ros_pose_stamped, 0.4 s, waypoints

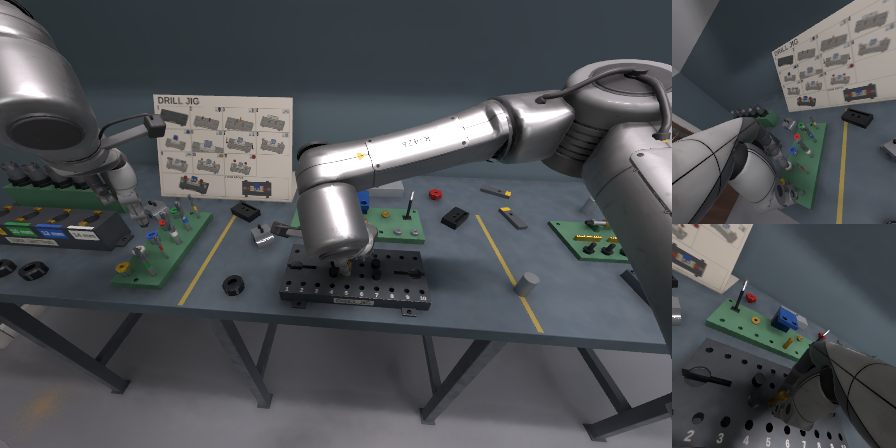R 483 12 62, 2 0 -100, 94 -33 2, 1, tips 16 38 134, 17 63 136, 7 49 68, -11 47 60. L 461 379 192, 0 0 -100, -71 -70 0, 15, tips 15 -28 134, 16 -73 135, 7 -47 80, -11 -43 71. Base. Head 5 40. Camera 139 10 464, 76 7 -65, 9 -100 0
right_pose: {position: {x: 0.4829, y: 0.0117, z: 0.0619}, orientation: {x: 0.817, y: 0.577, z: 0.007, w: 0.007}}
right_gripper: {position: 0.0015}
right_thumb: {thumb_x: 0.0165, thumb_y: 0.0380, thumb_z: 0.1340}
right_index: {index_x: 0.0171, index_y: 0.0626, index_z: 0.1356}
right_middle: {middle_x: 0.0073, middle_y: 0.0487, middle_z: 0.0681}
right_ring: {ring_x: -0.0106, ring_y: 0.0467, ring_z: 0.0605}
left_pose: {position: {x: 0.4611, y: 0.3794, z: 0.1916}, orientation: {x: -0.923, y: 0.384, z: 0.000, w: 0.000}}
left_gripper: {position: 0.0152}
left_thumb: {thumb_x: 0.0149, thumb_y: -0.0284, thumb_z: 0.1344}
left_index: {index_x: 0.0159, index_y: -0.0728, index_z: 0.1354}
left_middle: {middle_x: 0.0072, middle_y: -0.0469, middle_z: 0.0796}
left_ring: {ring_x: -0.0106, ring_y: -0.0434, ring_z: 0.0714}
base: {forward: 0.0000, left: 0.0000, turn_left: 0.000}
head: {pan: 0.086, tilt: 0.699}

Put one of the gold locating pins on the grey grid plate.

right_pose: {position: {x: 0.4826, y: 0.0125, z: 0.0576}, orientation: {x: 0.817, y: 0.577, z: 0.009, w: 0.008}}
right_gripper: {position: 0.0004}
right_thumb: {thumb_x: 0.0165, thumb_y: 0.0502, thumb_z: 0.1299}
right_index: {index_x: 0.0189, index_y: 0.0504, index_z: 0.1307}
right_middle: {middle_x: 0.0072, middle_y: 0.0488, middle_z: 0.0681}
right_ring: {ring_x: -0.0106, ring_y: 0.0468, ring_z: 0.0605}
left_pose: {position: {x: 0.4612, y: 0.3795, z: 0.1915}, orientation: {x: -0.923, y: 0.384, z: -0.001, w: 0.000}}
left_gripper: {position: 0.0145}
left_thumb: {thumb_x: 0.0146, thumb_y: -0.0280, thumb_z: 0.1343}
left_index: {index_x: 0.0158, index_y: -0.0723, index_z: 0.1353}
left_middle: {middle_x: 0.0071, middle_y: -0.0462, middle_z: 0.0792}
left_ring: {ring_x: -0.0106, ring_y: -0.0434, ring_z: 0.0715}
